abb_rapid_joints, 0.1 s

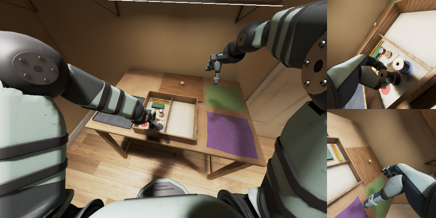R joints 164 -15 -28 102 -35 -26 10, 529 -239 299, 0 0 -100, 100 0 0, 81, tips 13 -10 103, 18 89 104, 3 90 105, -11 90 102. L joints 140 -4 31 122 22 16 4, 465 40 59, 0 2 -100, -96 27 1, 23, tips 12 -21 104, 20 -54 105, 5 -58 105, -8 -36 47. Torso joints 629. Base. Head -3 51. Camera 129 -5 577, 63 -4 -78, -6 -100 0
T_ROB_R: MoveAbsJ [164.3,-14.7,-28.0,101.7,-34.7,-26.4,10.1], vmax, fine, tool0;
T_ROB_R: g_MoveTo 80.6;
T_ROB_R: Set_thumb [12.5,-10.3,103.3];
T_ROB_R: Set_index [17.8,89.0,104.3];
T_ROB_R: Set_middle [3.3,89.6,105.3];
T_ROB_R: Set_ring [-10.6,89.9,102.2];
T_ROB_L: MoveAbsJ [140.2,-3.6,31.2,121.7,21.7,15.8,4.4], vmax, fine, tool0;
T_ROB_L: g_MoveTo 22.8;
T_ROB_L: Set_thumb [12.3,-20.9,104.3];
T_ROB_L: Set_index [20.0,-54.4,104.7];
T_ROB_L: Set_middle [5.1,-58.3,105.2];
T_ROB_L: Set_ring [-8.1,-35.8,46.9];
Set_torso [629.4];
Set_base [0.0,0.0,0.0];
Set_head [-3.3,51.0];

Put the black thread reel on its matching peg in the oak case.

T_ROB_L: MoveAbsJ [139.2,-4.0,30.8,121.3,21.6,16.7,4.3], vmax, fine, tool0;
T_ROB_L: g_MoveTo 8.1;
T_ROB_L: Set_thumb [12.9,-36.8,100.2];
T_ROB_L: Set_index [19.4,-48.9,103.7];
T_ROB_L: Set_middle [5.0,-49.2,102.1];
T_ROB_L: Set_ring [-8.1,-35.1,47.6];
Set_base [-0.1,-0.1,0.0];
